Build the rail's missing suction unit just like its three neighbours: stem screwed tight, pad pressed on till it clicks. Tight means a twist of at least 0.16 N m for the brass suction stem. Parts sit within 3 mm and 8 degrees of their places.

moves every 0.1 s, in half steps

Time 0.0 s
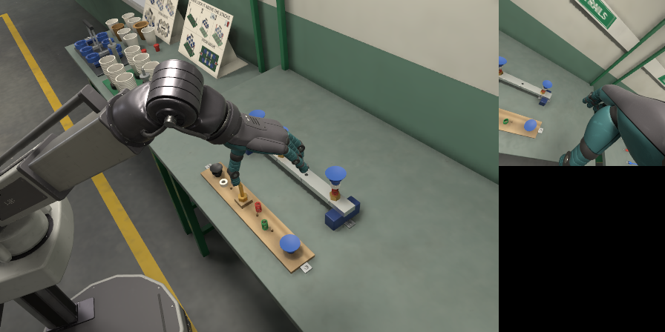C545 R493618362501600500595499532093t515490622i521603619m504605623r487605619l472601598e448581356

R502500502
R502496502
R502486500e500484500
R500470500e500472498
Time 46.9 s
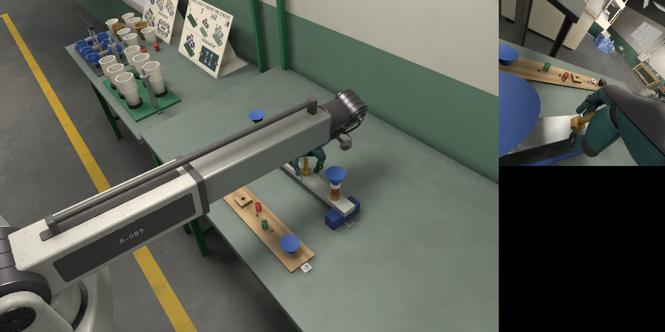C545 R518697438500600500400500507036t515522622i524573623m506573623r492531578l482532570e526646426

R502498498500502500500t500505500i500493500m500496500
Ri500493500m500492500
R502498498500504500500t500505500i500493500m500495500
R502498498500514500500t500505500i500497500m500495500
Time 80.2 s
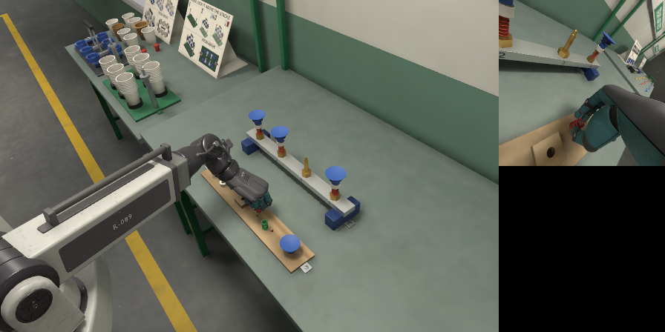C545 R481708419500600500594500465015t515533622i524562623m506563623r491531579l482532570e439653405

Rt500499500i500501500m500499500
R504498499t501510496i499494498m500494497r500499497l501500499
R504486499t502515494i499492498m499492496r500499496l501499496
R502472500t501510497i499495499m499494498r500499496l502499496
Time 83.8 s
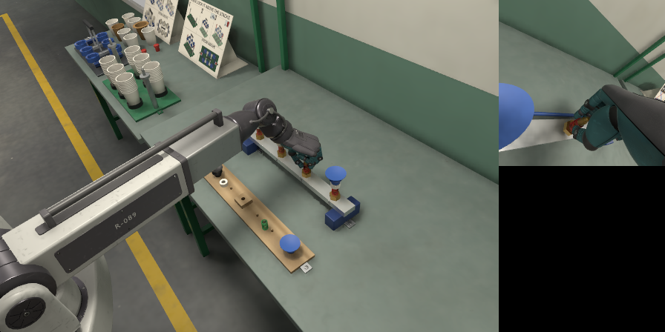C545 R517691438500600500600500499010t515534622i524559622m506560623r492529565l483531557e472640417

Rt501504499i499499500m500498499r499501501l501500503
Rt500503499r500501503l501500505
Rt500503499i499500500m500499499r500500504l500500506
Rt500502500i500499500m500499500r500500501l500500501
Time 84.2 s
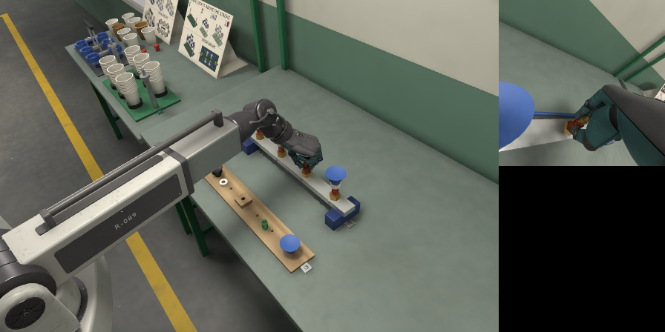C545 R517692438501600500600499499011t515533622i523559622m506560623r492529568l483531561e472640417

R504502499500502502500t500501500m501500500r500500497l500500498
Rt501500500i501500500m500501500r500500497
Rt500500499i500501500r500500497l500500498
Rt500499499i500502500m500501500
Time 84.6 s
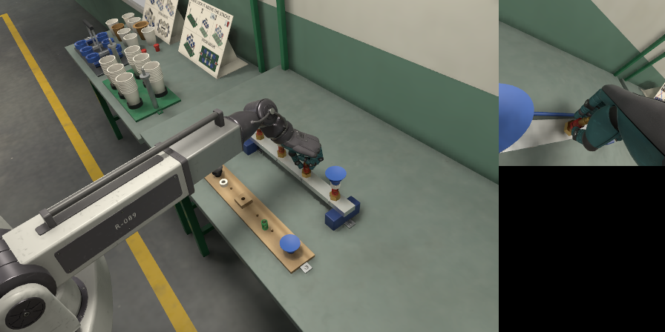C545 R518692438500600500600500499013t515532622i524560622m506561623r492529566l482531559e473640417

Rm500502500
Rt500495500i500505500m500505500r499500500
Rt500492500i500510500m500508500r499500503l500500506
R502498498t500490500i500512500m500510500l500501505
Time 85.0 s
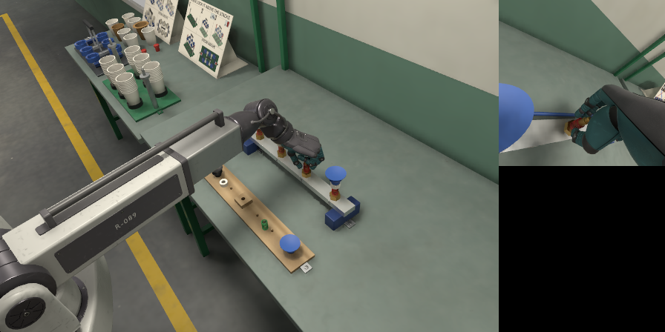C545 R518692438500600500600500499023t515528622i524565623m506566623r492529567l482531559e473640417

R502496498t500489500i500512500m500511500r500499506l500501508
R502486498t500489500i500511500m500511500r500500506
R502468500i500508500m500508500l500501504
R498448498r500501503l501501502
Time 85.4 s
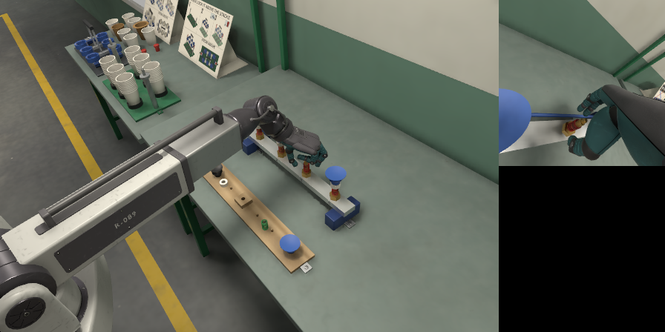C545 R518688438500600500600500499049t515515622i524579623m506579623r492529574l482531567e473637417

R491434495r500501502l501501502
R470446487500496500500r500501502l500501502
R435478474500492500500
R410502468500490500500r500501502l500500502
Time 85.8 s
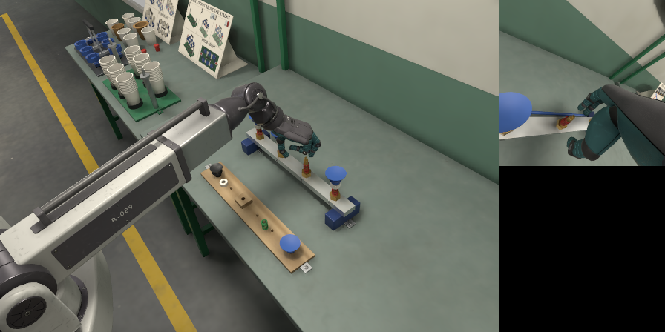C545 R510678435500600500600500501052t515514622i524581623m506581623r492530577l482532569e465629413

R400514471500488500500l501500502
R400524485500488502500
R404532507500488502500
R407538525500488502500
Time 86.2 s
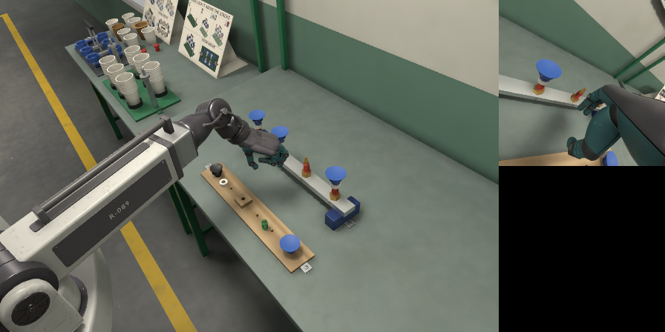C545 R488683433501600500599499510052t515514622i524581623m506581623r492531578l482532570e446633407

R408542535500488502500
R411542539500488502500
R413542540500488502500
R421538537500490502500
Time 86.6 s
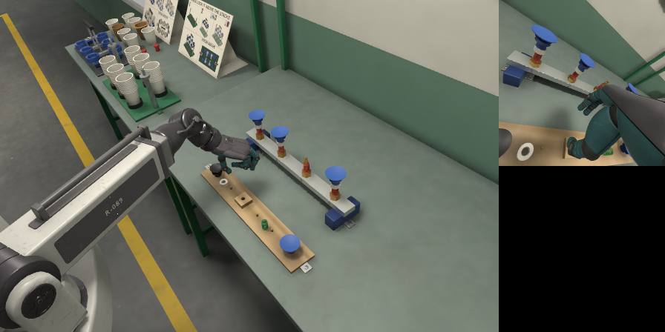C545 R468692441501600500598499519052t515514622i524581623m506581623r492531578l482532570e429640410

R428534532500492502500
R445526525500492502500
R464518516
R479510509500498502500
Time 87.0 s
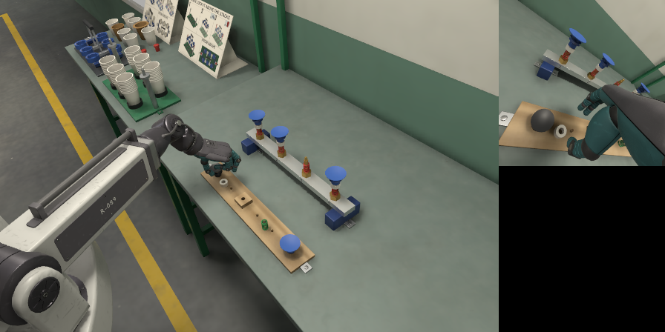C545 R455698447501600500597499524052t515514622i524581623m506581623r492531578l482532570e419645414

hold
hold
hold
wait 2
R504500499
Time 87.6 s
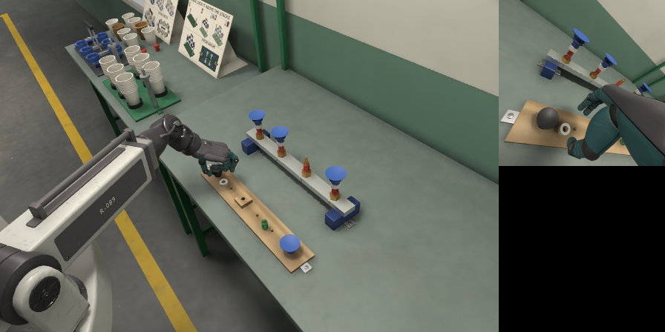C545 R454698448500600500597500524052t515514622i524581623m506581623r492531578l482532570e419645414

hold
hold
hold
R502514500
R502530502
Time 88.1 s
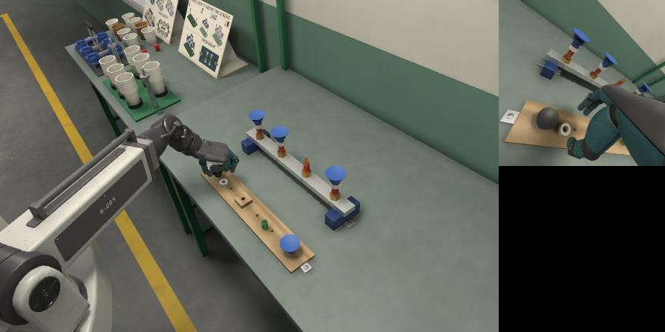C545 R454700448500600500597500524052t515514622i524581623m506581623r492531578l482532570e419646415

R502534502
R502528502
R502518500
hold
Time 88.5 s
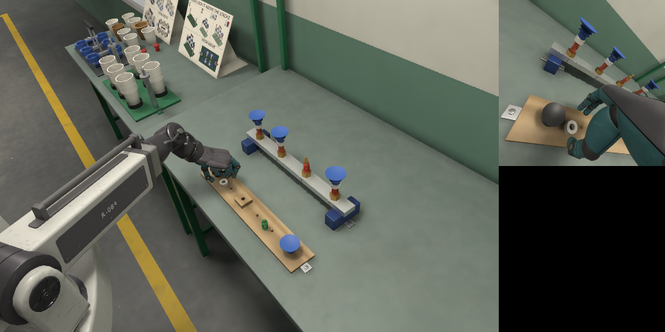C545 R454706448500600500597500524052t515514622i524581623m506581623r492531578l482532570e419651415

hold
hold
R502510498t500502500i500495500m500496500
R502520498t500506500i500492500m500493500
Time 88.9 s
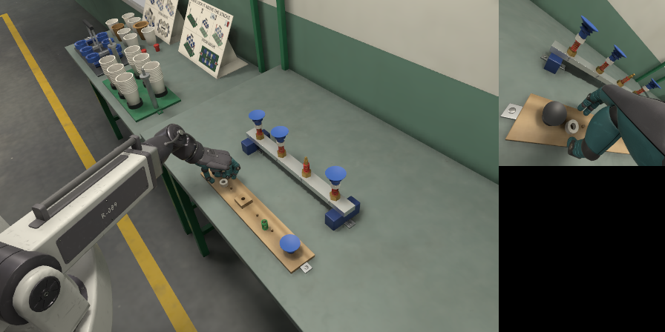C545 R454707448500600500597500524049t515515622i524579623m506579623r492531578l482532570e419652415

R502522500t500509500i500489500m500490500
R502518500t500510500i500489500m500489500
R502512498i500495500m500495500
R504506497t500505500i500496500m500495500
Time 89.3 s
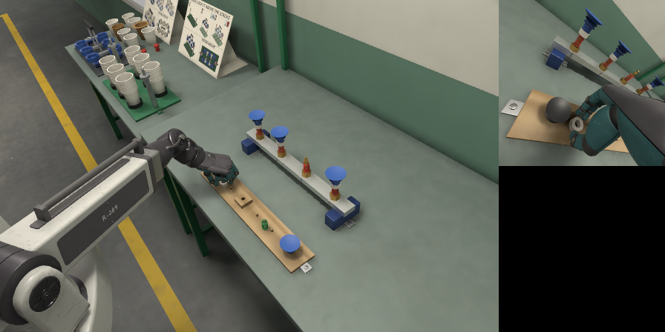C545 R454711448500600500597500524028t515525622i524568623m506568623r492531578l482532570e419655415

Rt500502500i500497500m500497500
R502500500t500503500
Rt500504500
Rt501504499i500498500m500497499r500500499
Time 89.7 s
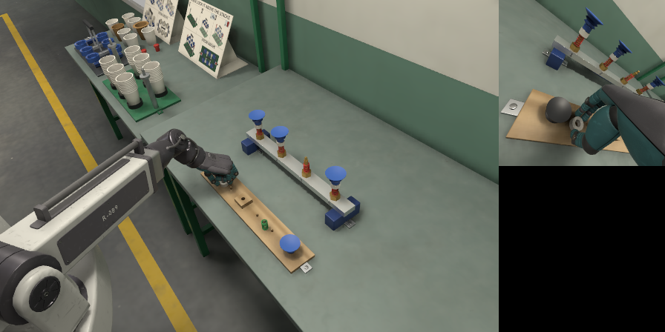C545 R454711448500600500597500524023t515528622i524565623m506565623r492531578l482532570e419655415

Rt501513496i499493498m500492497r500499497l501499498
R502498498t502521492i498488497m499488495r500499496l501499496
R502486498t502518493i498490497m499491496r500499496
R504470499t502517495i499491498m499492498r500499496l502499496
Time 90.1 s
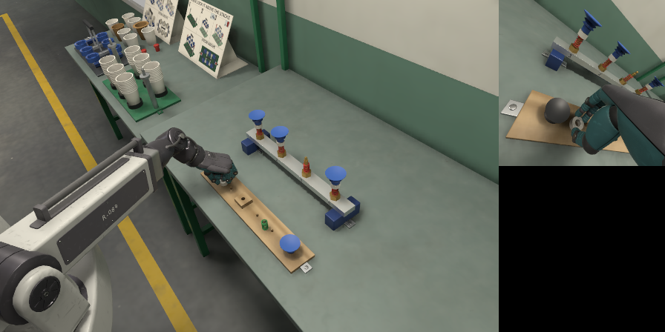C545 R454709448500600500597500524018t515530621i523564623m506562622r492530575l483531566e419654415

R504452499t501510497i499494499m500496499r500499496l502499496
R510440496500498500500t501509497m500497499r500499496
R536440486500490500500t501507498i499495499r500499496l501499496
R568444471500480500500t501505498m500498499r500499496
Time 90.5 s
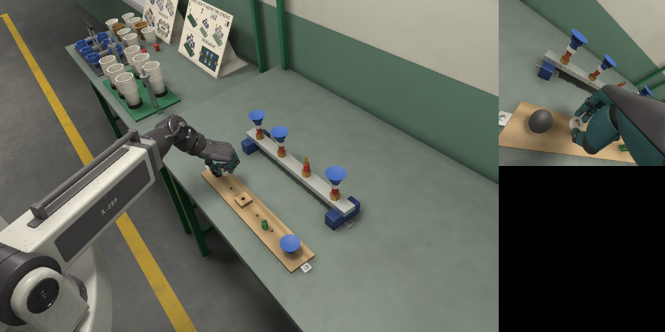C545 R459696446500600500595500530019t515530621i524565623m506562622r492529571l484530561e422644413

R585450464500476500500t501505499i500496499r500499496
R591456463500476500500t500505499m501499500r500499496l500501499
R595458463500474500500t500506499i499496499
R595458461502474500500t501507498i499495499m500498500l500501499
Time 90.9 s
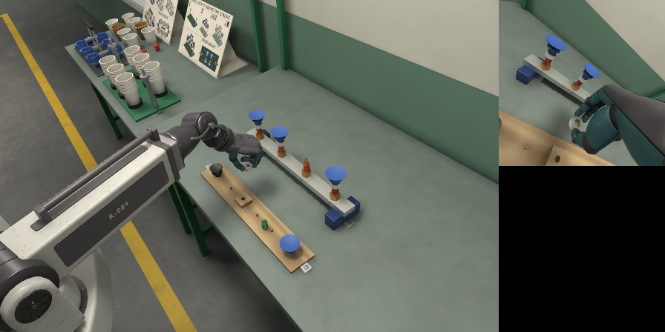C545 R479686438500600500588501548020t514529622i524564623m506563623r492528568l484530559e439636403

R595458461502474500500i499496499r499500497l500501499
R596460464500474500500t501506498m500498499
R600468480500472500500t501505499i499497500r500501498
R603476500500472498500t500504499m500499499l500500502
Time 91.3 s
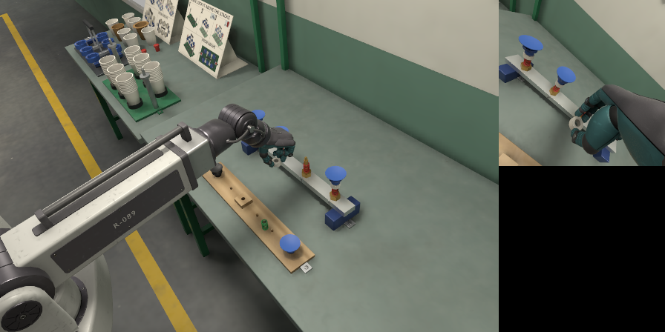C545 R500678432499600500576501565020t515529621i524565623m506563622r492528566l483531558e460629395

R598486517500476498500t501505498i499496499r500501499
R585494525502480500500t500504499i500497499m500499500
R562498522502484500500t500503499r499501501l501500503
R543498515500488500500t501505499i499496499
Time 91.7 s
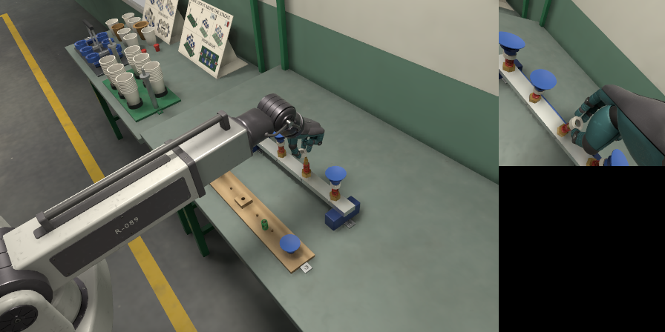C545 R516677437500600500566501575020t514529621i524564623m506563623r492529567l483531560e480628399

R521498507t501507498i499495499m500497499r500501499l501500501
Rt501508498r500500497l501500499
R502500500502500498500t501509498i499494499m500496499r500500496l501500498
Rr500500496
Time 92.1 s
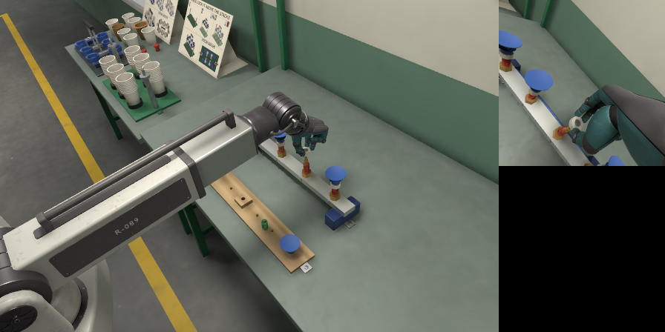C545 R518677438500600500565500576019t515529621i524564623m506563623r492529566l483531558e483628400

Rt501505499i499496499m500498499
Rt501503499i500497499m500499499r499500499l501500502
Rr499500502l500500504
R502506498t500502499m501500500r499500503l500500505
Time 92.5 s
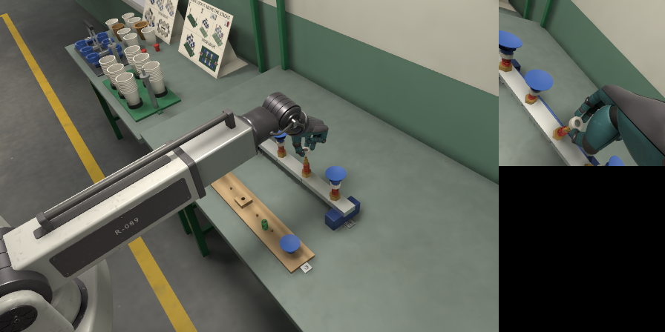C545 R518677438500600500565500576020t515528622i524564623m506563622r492529567l483531560e483628400

R501516496t500504499i499497500
R503520495t501507499i499496500m500498500
R504518497t501508498r500500497l501500499
R502518498t501506498
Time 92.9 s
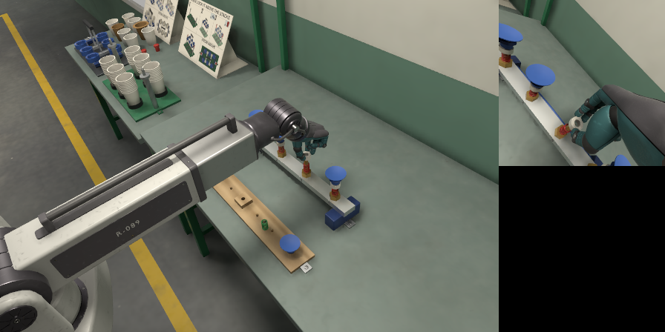C545 R518681438500600500565500576019t515529622i524564623m506563623r492529568l482531561e483631400

R502516498t501504499i499497499m500499499
R502514498t501503499r500500499l501501502
R502514498r500500501
R502516500t500502499i500498499m500500501r500500502l501501504
